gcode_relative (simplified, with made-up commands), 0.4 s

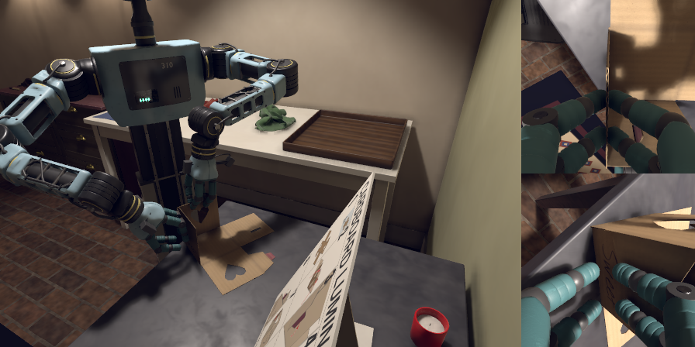R 490 -92 56, 1 60 -80, 0 80 60, 10, tips 19 -15 131, 19 11 130, -19 14 131, -19 -14 131. L 438 -14 104, 0 -21 -98, 100 9 -2, 0, tips 18 5 130, 19 -6 130, -19 -7 130, -19 5 131. Base. Camera 1143 -197 567, -78 41 -47, 48 88 -3

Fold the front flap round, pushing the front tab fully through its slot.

T1 G91 G1 X0.5 Y-7.8 Z-0.1 A0.0 B0.0 C-0.7 S15.2
T1 M100 (index) 0.0 1.1 0.9
T2 G91 G1 X0.3 Y-0.9 Z-0.1 A0.2 B0.1 C0.0 S0.0
T2 M100 (ring) 0.0 -0.7 -0.9
